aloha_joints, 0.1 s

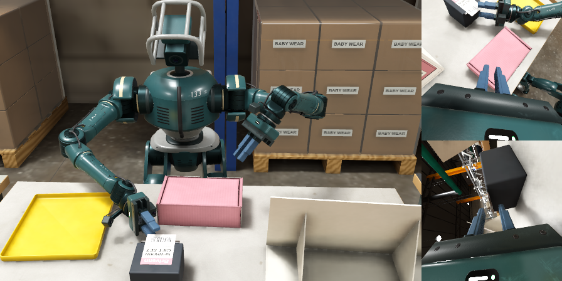R joints 82 27 -96 72 -33 -15 30, 728 -44 75, 84 53 -6, -4 -4 -100, 31. L joints 100 55 -75 90 -64 76 -26, 528 194 195, 28 -62 -73, -91 -42 1, 14. Torso joints 211. Base. Camera 1672 96 827, -89 1 -45, 2 100 -1
[1.754, 0.960, -1.307, 1.567, -1.113, 1.318, -0.459, 0.13, 1.435, 0.469, -1.670, 1.253, -0.571, -0.264, 0.520, 0.28, 0.211, 0.000, 0.000, 0.000]

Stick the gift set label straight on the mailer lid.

[1.753, 0.961, -1.306, 1.568, -1.112, 1.318, -0.459, 0.13, 1.426, 0.441, -1.655, 1.208, -0.582, -0.248, 0.523, 0.28, 0.211, 0.000, 0.000, 0.000]
